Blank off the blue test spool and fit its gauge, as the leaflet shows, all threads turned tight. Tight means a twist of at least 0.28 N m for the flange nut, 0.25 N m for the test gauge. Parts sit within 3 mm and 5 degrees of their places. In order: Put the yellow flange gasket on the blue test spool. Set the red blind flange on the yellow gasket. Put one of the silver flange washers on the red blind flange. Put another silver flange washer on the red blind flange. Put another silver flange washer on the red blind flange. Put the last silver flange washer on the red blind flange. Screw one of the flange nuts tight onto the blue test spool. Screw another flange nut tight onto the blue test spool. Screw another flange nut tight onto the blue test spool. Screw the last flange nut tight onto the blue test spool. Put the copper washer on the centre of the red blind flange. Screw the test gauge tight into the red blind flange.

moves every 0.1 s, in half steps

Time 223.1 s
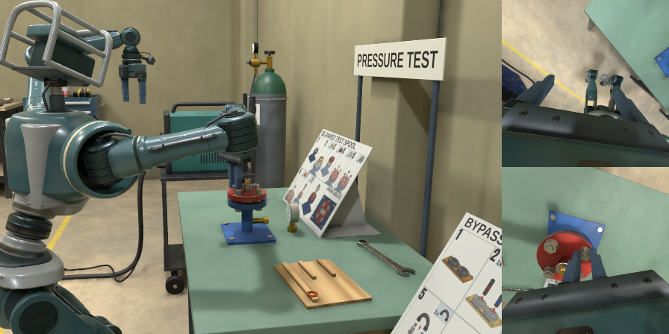C512 R490592603501600500447500585018e495540529 L399534678501600500566499425110e328498661

R502500498500594502500
R502500498500568502500e498490500
R502500498500540502500
hold
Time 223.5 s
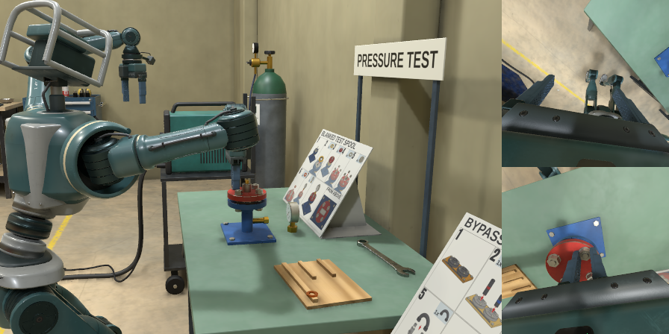C512 R490592603500600500483500599018e494538528 L399534677501600500566499425110e328498661

hold
R500500498500506500510
R500500498500506500509
hold
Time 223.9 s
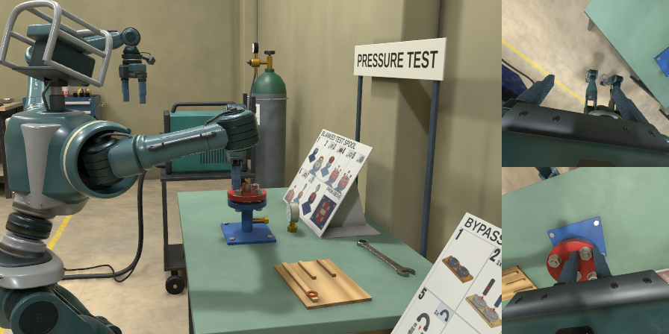C512 R490592603500600500485500599027e494538528 L399534677501600500566499425110e328498661

hold
R500496502
R500478500
R502454496500500500509
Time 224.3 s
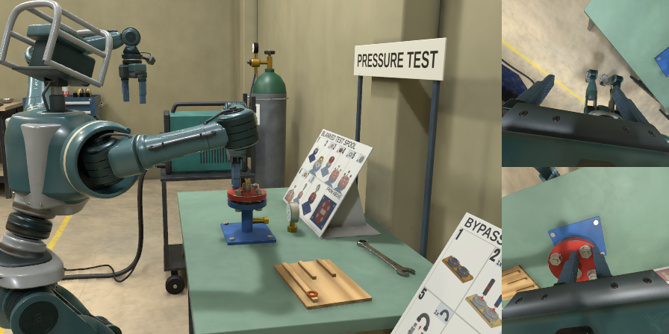C512 R490589603500600500486500599027e494537528 L399534677501600500566499425110e328498661

R508438481500506500500
R517438460500516500500
R531460423500524500500
R544488392500528500500
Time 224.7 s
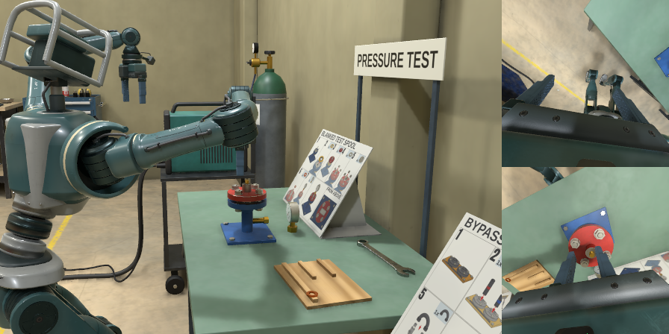C512 R495579591500600500499500600036e493534520 L399534678501600500566499425110e328498661

R550512375498530500500
R553526369498532500500
R553534373500532500500e470536388
R553538373500532500500e462538393
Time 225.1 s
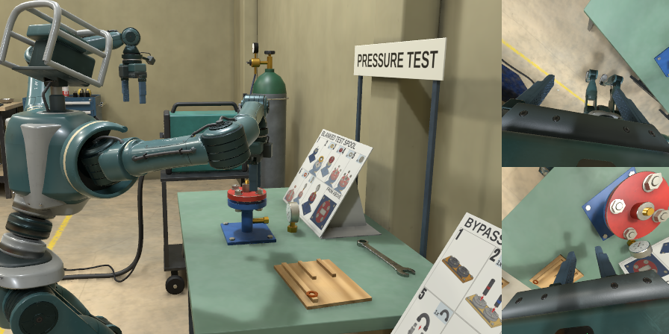C512 R506584564500600501522499598036e489541495 L399534678501600500566499425110e328498661

R553540369498530500500
R551540371498530500500
R553540371498532500500
R553540373500532500500
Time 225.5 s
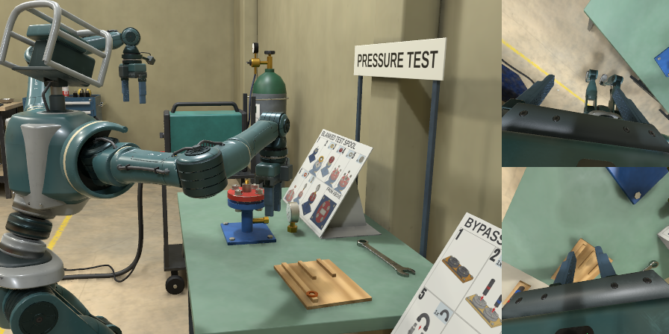C512 R516593537500600500543500590036e479551476 L399534677501600500566499425110e328498661

R553540373500530500500
R553540371498530500500
R553538373498530500500
R552538375498532498500
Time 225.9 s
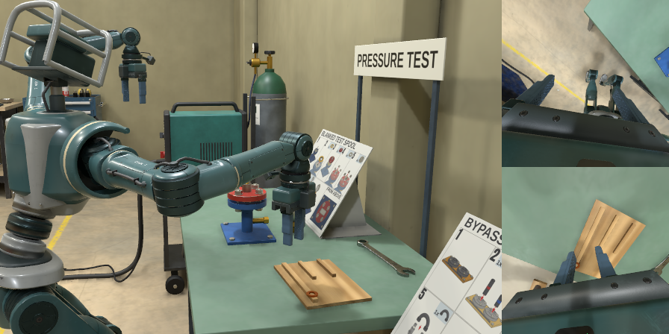C512 R527601509499600500563500578036e469557465 L399534677501600500566499425110e328498661

R548542383500532498500e472518481
R542544400500530498500e483514488
R530546435498524500500e493506495
R516542468498518500500e498504500
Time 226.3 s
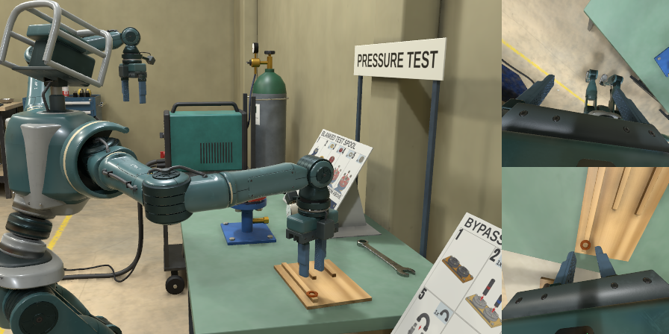C512 R534611491499600500577501564036e465559462 L399533677501600500566499425110e328498661

R505526491e496502498
R502508498
hold
hold
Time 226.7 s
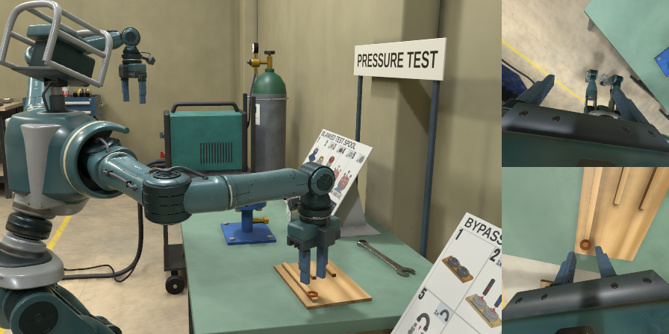C512 R534613490500600500578500562036e465560462 L399534677501600500566499425110e328498661

R500500502
hold
R500500502
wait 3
R498520502
